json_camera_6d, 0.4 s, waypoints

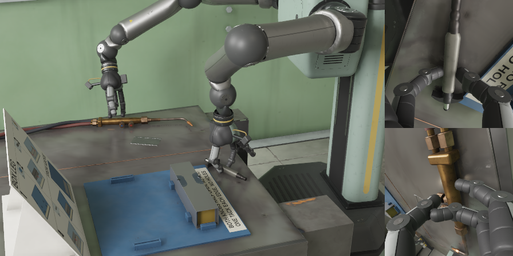R -274 -55 2086, 15 97 -18, 9 17 98, 0, tips 0 -20 146, 23 17 146, 0 -14 116, -23 21 147. L 97 114 1767, 5 90 44, -73 33 -59, 13, tips 0 18 145, 23 -100 131, 0 -13 146, -23 -100 131. Base. Camera 1330, -1 -91 -42
{"right": {"position": [-0.274, -0.055, 2.086], "rotation": [-0.986, 0.159, 0.060, 0.087, 0.172, 0.981], "gripper": 0.000, "thumb": [0.000, -0.020, 0.146], "index": [0.023, 0.017, 0.146], "middle": [0.000, -0.014, 0.116], "ring": [-0.023, 0.021, 0.147]}, "left": {"position": [0.097, 0.114, 1.767], "rotation": [0.678, 0.298, -0.672, -0.734, 0.332, -0.593], "gripper": 0.013, "thumb": [0.000, 0.018, 0.145], "index": [0.023, -0.100, 0.131], "middle": [0.000, -0.013, 0.146], "ring": [-0.023, -0.100, 0.131]}, "base": [0.000, 0.000, 0.000]}

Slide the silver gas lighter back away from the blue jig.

{"right": {"position": [-0.278, -0.070, 2.098], "rotation": [-0.985, 0.160, 0.061, 0.089, 0.170, 0.981], "gripper": 0.046, "thumb": [0.000, -0.033, 0.145], "index": [0.023, 0.032, 0.146], "middle": [0.000, 0.034, 0.146], "ring": [-0.023, 0.033, 0.146]}, "left": {"position": [0.100, 0.109, 1.764], "rotation": [0.632, 0.314, -0.709, -0.774, 0.314, -0.550], "gripper": 0.000, "thumb": [0.000, 0.002, 0.138], "index": [0.023, -0.090, 0.139], "middle": [0.000, 0.008, 0.136], "ring": [-0.023, -0.090, 0.139]}, "base": [0.000, 0.000, 0.000]}
